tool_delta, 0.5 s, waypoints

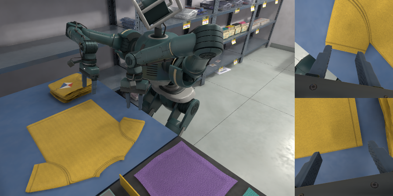R -296 513 853, -14 98 -13, -68 0 73, 83. L -59 516 702, -4 99 -15, -97 0 25, 43. Base. Camera 1416, 0 56 83, 100 0 0

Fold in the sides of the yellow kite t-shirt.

R479508570500478500460 L478504567500482501500 B500500500
